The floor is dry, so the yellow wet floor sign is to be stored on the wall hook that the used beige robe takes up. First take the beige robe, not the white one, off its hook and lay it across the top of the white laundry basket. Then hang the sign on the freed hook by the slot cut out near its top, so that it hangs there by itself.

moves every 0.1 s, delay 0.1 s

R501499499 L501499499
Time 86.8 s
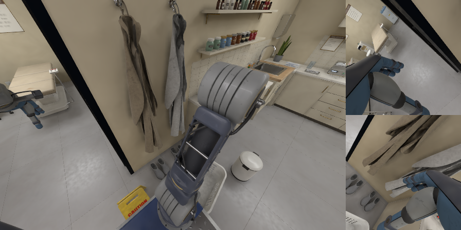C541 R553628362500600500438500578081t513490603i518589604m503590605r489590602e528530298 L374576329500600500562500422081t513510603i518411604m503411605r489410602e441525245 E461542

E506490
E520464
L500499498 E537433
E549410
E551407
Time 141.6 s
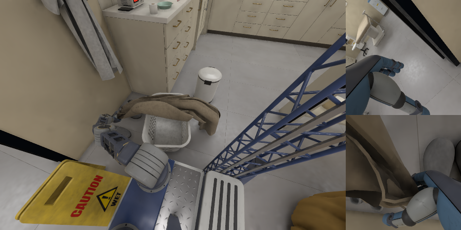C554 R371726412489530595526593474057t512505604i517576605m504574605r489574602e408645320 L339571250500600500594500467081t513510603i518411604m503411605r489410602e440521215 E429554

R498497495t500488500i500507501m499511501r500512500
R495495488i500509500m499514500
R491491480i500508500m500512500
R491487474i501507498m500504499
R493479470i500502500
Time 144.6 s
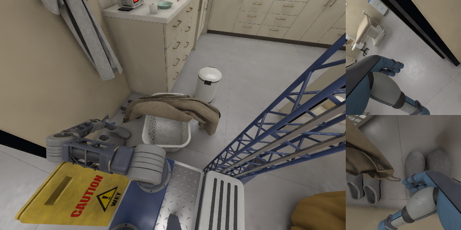C554 R369706387489529595526593474080t512493604i518585605m503586605r489586602e389614293 L339571251500600500594500467081t513510603i518411604m503411605r489410602e440521215 E429554

hold
hold
hold
hold
hold
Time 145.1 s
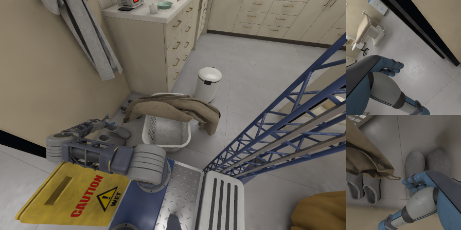C554 R369706387489529595526593474080t512493604i518585605m503586605r489586602e389614293 L339571251500600500594500467081t513510603i518411604m503411605r489410602e440521215 E429554

hold
E510500
E532500
E562500
E593500
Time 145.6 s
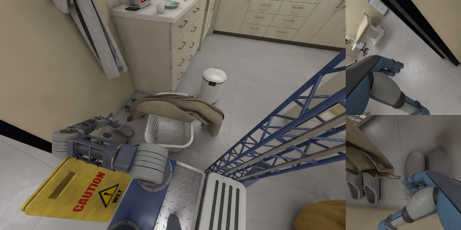C554 R395706405504529595522593470080t512493604i518585605m503586605r489586602e400614310 L345571275500600500588500452081t513510603i518411604m503411605r489410602e439521224 E438554

E621500
E642500
E656500
E660500
E654500
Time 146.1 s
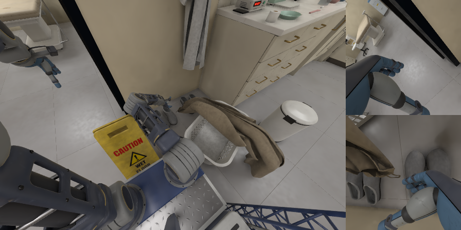C554 R549706427570529564494593464080t512493604i518585605m503586605r489586602e485614356 L421571370500600500529500404081t513510603i518411604m503411605r489410602e451521268 E482554

L500499499 E640500
E618500
E589500
E555500
hold
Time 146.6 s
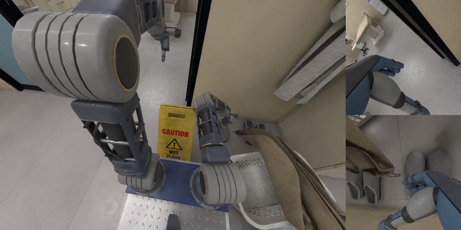C554 R642706374594529519477593472080t512493604i518585605m503586605r489586602e551614345 L503571390500600500476500403081t513510603i518411604m503411605r489410602e477521286 E513554

hold
hold
hold
hold
hold
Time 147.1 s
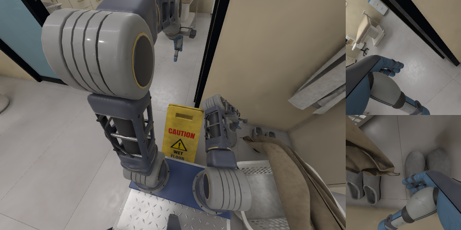C554 R645706370594529518476593472080t512493604i518585605m503586605r489586602e553614344 L507571390500600500474500404081t513510603i518411604m503411605r489410602e478521287 E514554

hold
hold
hold
hold
hold
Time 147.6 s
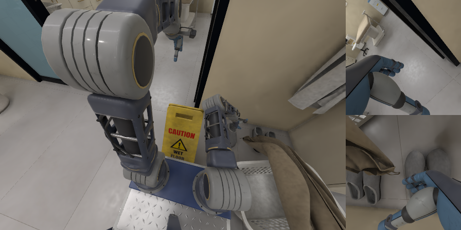C554 R645706370594529518476593472080t512493604i518585605m503586605r489586602e553614344 L507571390500600500474500404081t513510603i518411604m503411605r489410602e478521287 E514554

hold
hold
hold
hold
hold
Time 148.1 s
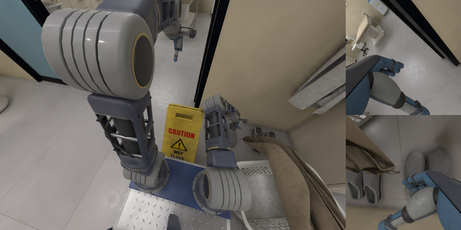C554 R645706370594529518476593472080t512493604i518585605m503586605r489586602e553614344 L507571390500600500474500404081t513510603i518411604m503411605r489410602e478521287 E514554

hold
hold
hold
hold
hold
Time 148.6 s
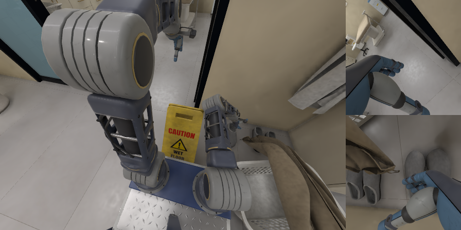C554 R645706370594529518476593472080t512493604i518585605m503586605r489586602e553614344 L507571390500600500474500404081t513510603i518411604m503411605r489410602e478521287 E514554

hold
hold
hold
hold
hold
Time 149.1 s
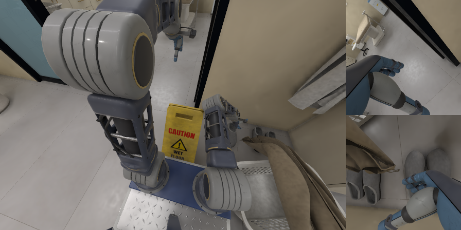C554 R645706370594529518476593472080t512493604i518585605m503586605r489586602e553614344 L507571390500600500474500404081t513510603i518411604m503411605r489410602e478521287 E514554

hold
hold
hold
hold
hold
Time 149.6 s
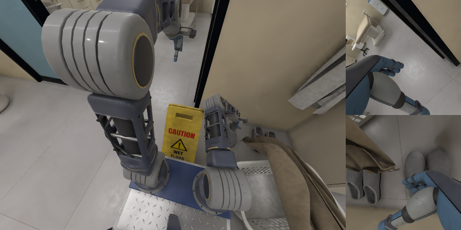C554 R645706370594529518476593472080t512493604i518585605m503586605r489586602e553614344 L507571390500600500474500404081t513510603i518411604m503411605r489410602e478521287 E514554

hold
hold
hold
hold
hold
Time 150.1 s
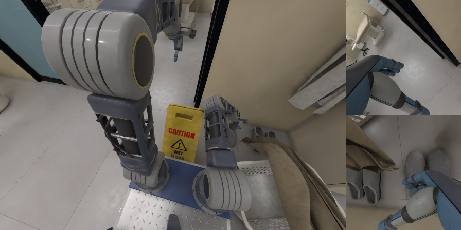C554 R645706370594529518476593472080t512493604i518585605m503586605r489586602e553614344 L507571390500600500474500404081t513510603i518411604m503411605r489410602e478521287 E514554

hold
hold
hold
hold
hold
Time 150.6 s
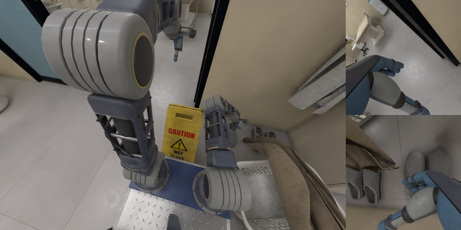C554 R645706370594529518476593472080t512493604i518585605m503586605r489586602e553614344 L507571390500600500474500404081t513510603i518411604m503411605r489410602e478521287 E514554

hold
hold
hold
hold
hold
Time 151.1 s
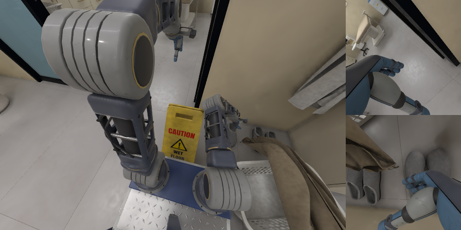C554 R645706370594529518476593472080t512493604i518585605m503586605r489586602e553614344 L507571390500600500474500404081t513510603i518411604m503411605r489410602e478521287 E514554

hold
hold
hold
hold
hold
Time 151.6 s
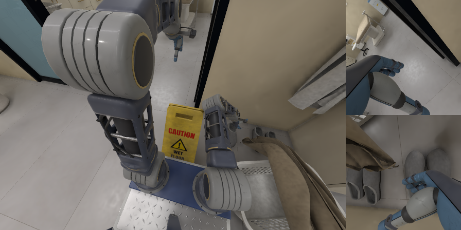C554 R645706370594529518476593472080t512493604i518585605m503586605r489586602e553614344 L507571390500600500474500404081t513510603i518411604m503411605r489410602e478521287 E514554

hold
hold
hold
hold
R502492501502501501500 L496507501498500500500t500496501i500505501m500505500r500505500
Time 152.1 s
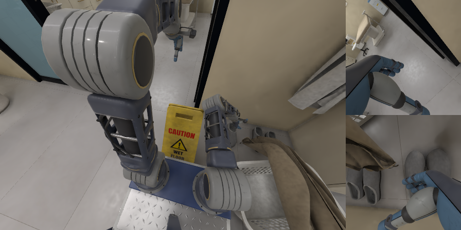C554 R645706370594529518476593472080t512493604i518585605m503586605r489586602e553614344 L507571390500600500474500404081t513510603i518411604m503411605r489410602e478521287 E514554

R505484502504504502500 L491516503495500500500
R509475503507506502500 L485527506491499501500i500506501m500505500r500505500
R512469503509508503500e511473497 L480536509489499501500t500495500i500504500m500505500r500505500
R514462502510510504500e514467495 L477542510487499500500t500494501m500501500
R516459501511511505500e518465493 L475545509486499500500t500482502i500508501m500504500
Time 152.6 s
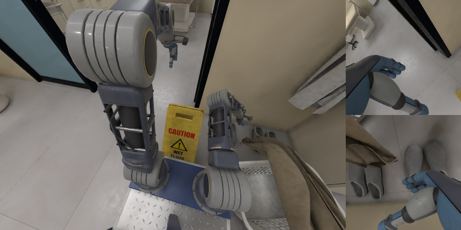C554 R650692372594532510469594488080t512493604i518585605m503586605r489586602e559601343 L498587394499598483475483405072t513503605i518419605m503418605r490418602e479523298 E514554

R517458498512511505500e519464491 L474546506486499499500t500494501i500503500m500502500
R517459494511511505500 L474546504486499498500t500486501i500508501m500506500
R518459490511511505500 L473545502486499498500t500508498i500496499m500501500
R519459486511512505500 L473546500485499497500m500499500
R519460481510512505500 L474546497485499495500
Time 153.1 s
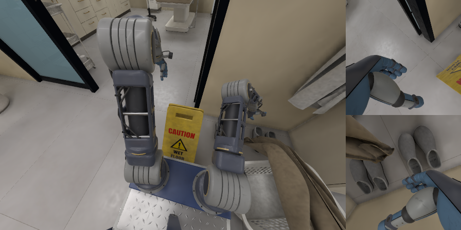C554 R660671367592540498461591516080t512493604i518585605m503586605r489586602e569581336 L484612395502590457476458412064t513497605i518422606m504421605r490419602e476531317 E514554

R518461479510511505500 L474546495486499494500
R519462475511511505500 L474546493486498494500
R519464473511512505500e515471477 L474546491486498493500
R518466470510512505500 L475546488486498491500
R517467469509511505500 L476545485486498490500
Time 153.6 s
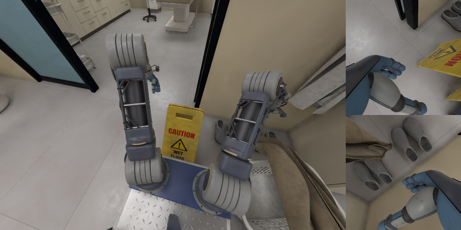C554 R669651353586550487459581542080t512493604i518585605m503586605r489586602e577564323 L471637391515574434471439426070t513502604i518419605m503419605r490419602e466545335 E514554

R516468466509511505500 L478544483487497488500
R515470464509512505500 L480543482488496487500
R514472462508512504500 L482541480488496487500
R513474461508511504500 L485538479489496487500
R511475459508511504500e506482475 L488536478491496486500
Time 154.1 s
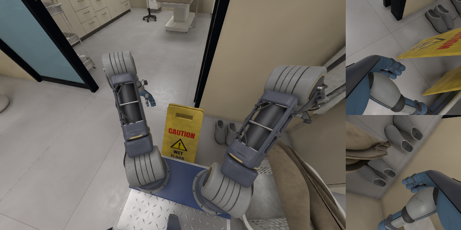C554 R677636333578559478464570562080t512493604i518585605m503586605r489586602e583551308 L461660380534550421460431439070t513502604i518419605m503419605r490419602e450563346 E514554

R510476458508511504500e505483476 L490534478492495485500
R508478457508511504500e504484476 L492532478492494485500
R507480456507511504500 L494529477493494484500
R505482456507511504500 L497527477494493484500
R504482455507511503500 L499526478495492484500
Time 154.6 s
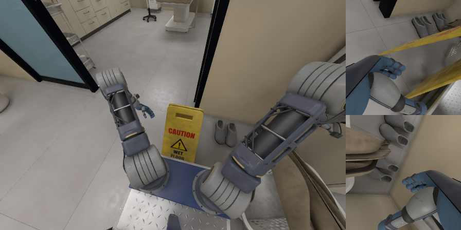C554 R680625310568568472474557578080t512493604i518585605m503586605r489586602e585542295 L458676368554526420447436444070t513502604i518419605m503419605r490419602e434583349 E514554

R502484454507511503500 L500524478495492485500
R500485454506511503500 L501522478496492485500
R498487453506511504500 L504520480497492484500
R497488453506511504500 L505519480498491484500
R494490453506511503500e497492482 L506518481499490485500
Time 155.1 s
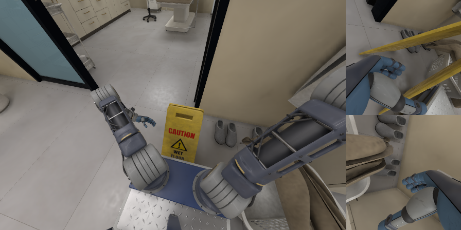C554 R679618285557576468489546588080t512493604i518585605m503586605r489586602e585536281 L459687357570501429439449439070t513502604i518419605m503419605r490419602e420602344 E514554

R492491453506512503500 L507516482499490485500
R491492453506512504500 L508514482499489485500
R490493453506512504500 L508513483500489486500
R487495453506512503500 L509513484501489486500
R485496454506512503500 L510512485501488486500
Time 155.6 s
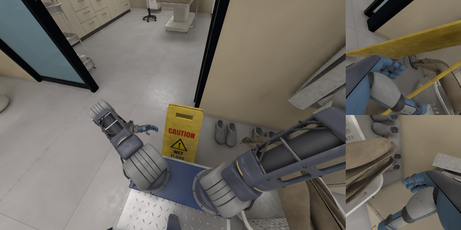C554 R673614260545582466507535593080t512493604i518585605m503586605r489586602e582532271 L464695349580480444441465427070t513502604i518419605m503419605r490419602e410620335 E514554

R483497455506512504500 L511510486501487487500
R482498456506512504500 L511509487501488488500
R483499460505511503500e498497489 L510508489501488488500
R485499466504509503500 L509507490501489489500
R489499475503507502500 L507505492501492492500
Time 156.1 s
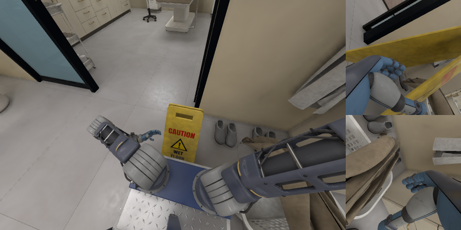C554 R663614238533588466524527593080t512493604i518585605m503586605r489586602e581530264 L470700343584461463452479415070t513502604i518419605m503419605r490419602e405637324 E514554

R492499482502505502500 L505503495501495495500
R496500491
L500500499
hold
hold
hold
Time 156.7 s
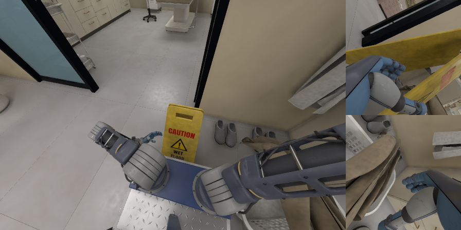C554 R661614234530589466528526593080t512493604i518585605m503586605r489586602e581529262 L471700342584458466455482412070t513502604i518419605m503419605r490419602e405640321 E514554

hold
R499500499
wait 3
R504502492500501500500 L504498499t500486500i500513500m500512500r500512500
R509504483499502499500 L508496499
R515506473498504499500 L511495498t500487500i500512500m500512500r500512500
R520509464497505499500 L513494497t500495500i500502500m500501500r500506500
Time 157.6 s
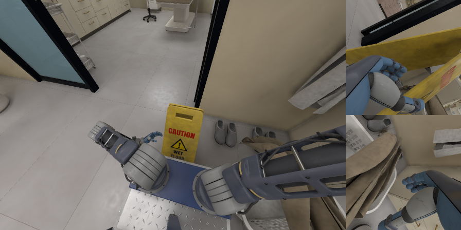C554 R664615229530589465530526592080t512493604i518585605m503586605r489586602e586532261 L473700341584458466455482412049t513491604i518431605m504429605r490429602e405639322 E514554

R521512457497505499500 L517492497t501485498i500508499m500504499r500504500
R520513454497506499500 L519491497t500495500i500504500m500502500
R518514453498506499500 L520491497t501484497i500510499m500507499
R515515452499506499500e527523480 L519491497t500506501i500498501m500501501
R512517451499506499500 L517492497
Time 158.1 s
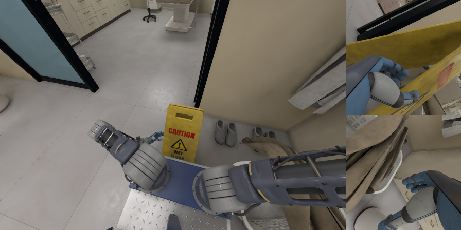C554 R674622205526587458540530587080t512493604i518585605m503586605r489586602e601543251 L483696340584458466455482412027t513477603i518439605m504435605r490434602e405638323 E514554

R510518451499506498500 L516493497
R506518451500506498500 L514494498i500498500
R503518451500506498500 L512494498
R501518450501506498500 L510495498
R499518451501507498500 L509495498e502498504
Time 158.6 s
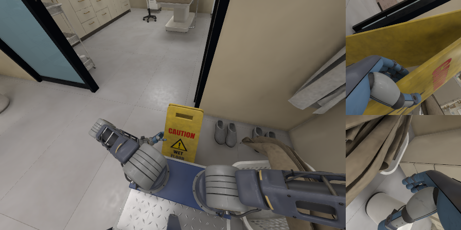C554 R677632178524586455550529582080t512493604i518585605m503586605r489586602e610556234 L490692338584458466455482412040t513486604i518435606m504434606r490434602e406638325 E514554

R496517454501506498500 L510495498e503500504
R495515460501505497500 L509496498e502501502
R496511469501504498500 L508496499e501501501
R498508480500503499500 L506497499e501500501
R499504490500502499500 L504498500e501500501
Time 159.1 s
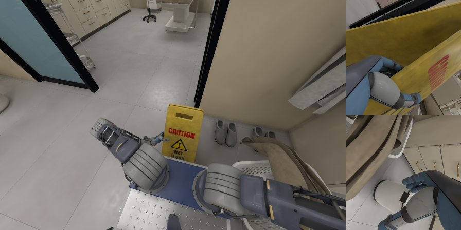C554 R675640158522586454559526577080t512493604i518585605m503586605r489586602e611565221 L495690338584458466455482412040t513487604i518435606m504434606r490434602e407637326 E514554

hold
hold
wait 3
L499499499
R499500499
hold
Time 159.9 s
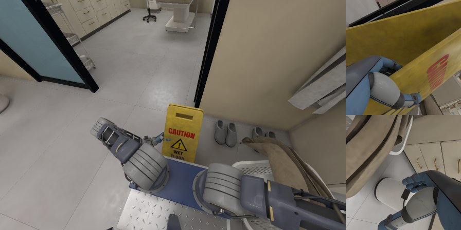C554 R675641156522586454560525576080t512493604i518585605m503586605r489586602e611566221 L496690338584458466455482412040t513487604i518435606m504434606r490434602e407637326 E514554

L500499500
hold
R500499500 Lt500495500i500506500m500506500r500505500
hold
Lt500495500m500506499r500505500
Lt500496500i500506500m500506499r500505500
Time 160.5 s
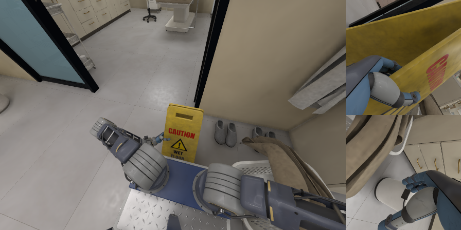C554 R675641156522586454560525576080t512493604i518585605m503586605r489586602e611566221 L496690338584458466455482412030t513482605i518440606m504440606r490438602e407637326 E514554

Lt500496500i500506500m500506500r500505500
Lt499496500i500506500m500505500r500505500
Lt499496500i500506500m500505500r500505500
Lt500495500i500506500m500505500r500505500
Lt500495500i500506500m500505500r500505500
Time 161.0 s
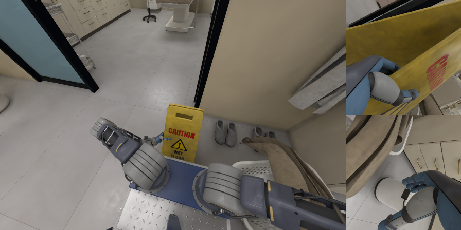C554 R675641156522586454560525576080t512493604i518585605m503586605r489586602e611566221 L496690338584458466455482412016t512477605i518449606m504448605r490446602e407637326 E514554

Lt500495500i500507500m500505500r500505500
Lt500495500i500501499r500505500
Lt500495499i500506498m500502499r500508500
Lt502483493i499513494m500505497
Lt503472486i499520491m500509495r501505498
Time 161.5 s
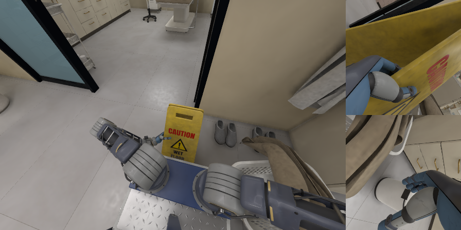C554 R675641156522586454560525576080t512493604i518585605m503586605r489586602e611566221 L496690338584458466456482412006t513470604i517453605m503452605r489453603e407637326 E514554

Lt504470484i498521490m500510495r501508496
Lt504470484i499521490
Lm501509496r501506497
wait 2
L500490499
L500479499
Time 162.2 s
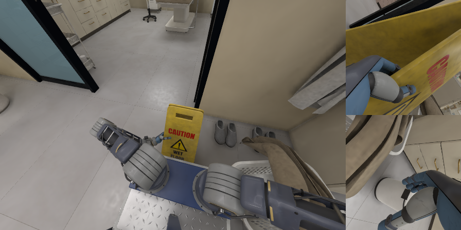C554 R675641156522586454560525576080t512493604i518585605m503586605r489586602e611566220 L496689338584458466456481412005t513470604i518453605m503453605r490453602e406636326 E514554

L500469500
L500462500
L501458500500500499500r500503499
L501457502
L502456506499500499500i498523488
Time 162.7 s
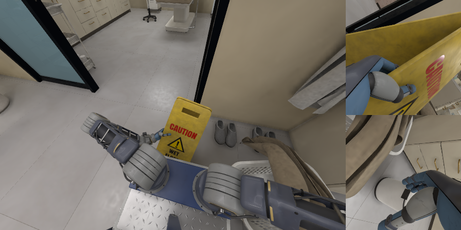C554 R675641156522586454560525576080t512493604i518585605m503586605r489586602e611566220 L496670338585459467456481412004t514469603i518452606m503453604r490455601e402620325 E514554

L503455510498500499500
L505454516496500499500
L506453522495500499500
L507453526495500499500
L507453527495500499500
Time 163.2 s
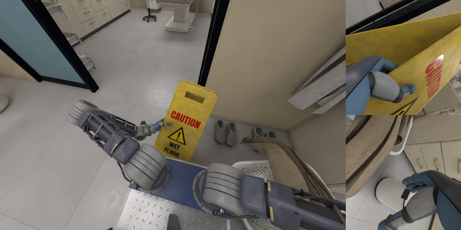C554 R675641156522586454560525576080t512493604i518585605m503586605r489586602e611566220 L498649347586459470457474413004t514469603i518452606m503453604r490455601e403595327 E514554

L508453527495499499500
L509453527495499500500t501472485i498524488
L510454528494500500500
L512454527494500500500t499472485m500506497r500502500
L514454526494499500500
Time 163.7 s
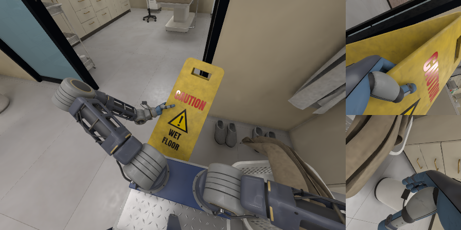C554 R675641156522586454560525576080t512493604i518585605m503586605r489586602e611566220 L503625362588460474459463417004t516469603i517451606m503454604r490457601e414568325 E514554

L516454526494499500500
L517455526494499499500r500503499
L518455525494499499500
L519454523493499500500
L521454520493499501500
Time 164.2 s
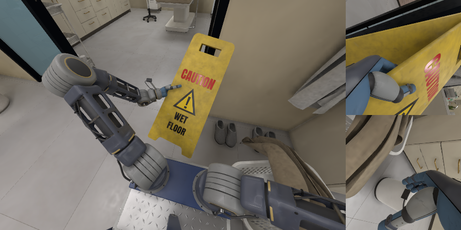C554 R675641156522586454560525576080t512493604i518585605m503586605r489586602e611566220 L514599377590460481462451422004t514469603i517451606m502453604r489457601e429548320 E514554

L523453517492499500500
L525453514492499500500t499473486r501504498
L526453511492499501500
L528453507491499501500
L529453501491499500500
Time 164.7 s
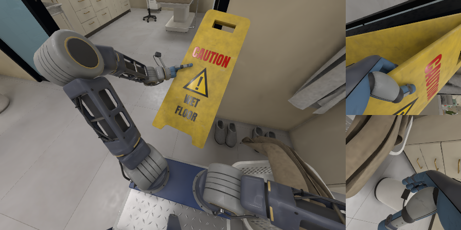C554 R675641156522586454560525576080t512493604i518585605m503586605r489586602e611566220 L528575384592463488466438429004t514469603i518451606m502453604r489456602e446532310 E514554

L530454496491499500500
L531456489490499501500
L531458484490499501500
L531459480490499501500t499473486r501507497
L532460478490499501500
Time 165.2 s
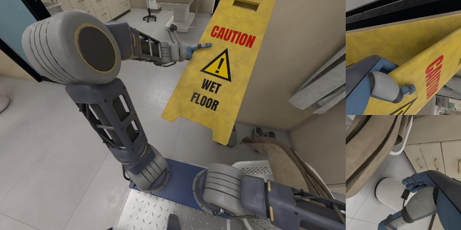C554 R675641156522586454560526576080t512493604i518585605m503586605r489586602e611566220 L545552378594466495470426440005t513469603i518451606m502453604r489455602e466522292 E514554

L534463478490499501500
L535464478489499500500
L536465478489499500500e532500473
L538466479490499501500e526501479
L539467482492499500500r502509496e516501488
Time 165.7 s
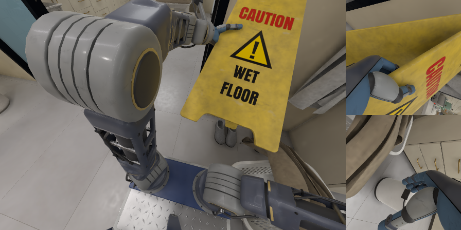C554 R675641156522586454560525576080t512493604i518585605m503586605r489586602e611566221 L562536367595470502475416452005t512469603i518452606m502452605r489454602e485520275 E514554

L539467483494499499500
L539466485496499499500e508502501
L540465487e522504499
L541467488498499498500
L543469487499499498500
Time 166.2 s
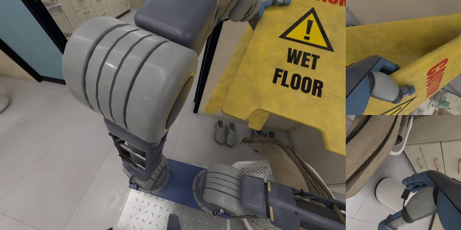C554 R675641156522586454560525576080t512493604i518585605m503586605r489586602e611566221 L587518358596472505477412458005t511470603i518453606m502452605r490453602e497522273 E514554

L543471485499499498500
L542473482499499498500i498521489m502507497r501510494
L537478476499499498500
L529483472
L520488475500499498500
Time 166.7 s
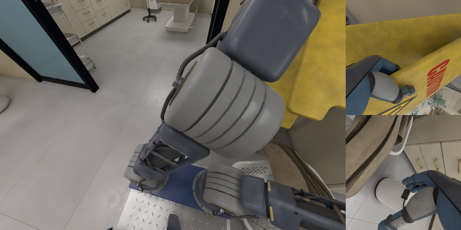C554 R675641156522586454560525576080t512493604i518585605m503586605r489586602e611566221 L607507349596473507478412458005t511470603i518453606m504452605r490452602e514528270 E514554

L512491482t503473486r501509495
L505494490
hold
L498498500499500499500
hold
